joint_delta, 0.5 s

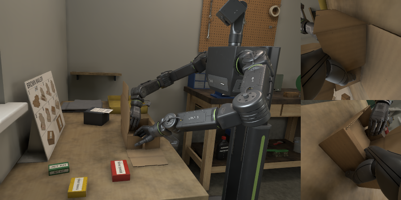R joints 54 37 -73 88 76 -49 -52, 535 -91 817, 27 -7 -96, 3 100 -6, 4, tips 12 37 103, 16 53 104, 3 54 103, -11 54 101, -23 54 91. L joints 52 51 -86 100 28 -15 -29, 551 137 824, 78 2 -63, 1 100 6, 0, tips 8 -33 104, 16 -44 105, 3 -43 105, -10 -43 102, -24 -41 92. Torso joints 733. Base. Camera 716 1017 1221, -23 -95 -21, -97 22 5

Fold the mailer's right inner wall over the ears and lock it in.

R477509528489574525424496t507536474i501481492m500494497r500497499l500499500 L467493523479466521501500t507482494i500507497m500505497r500501499l502501500 T499 B500500500
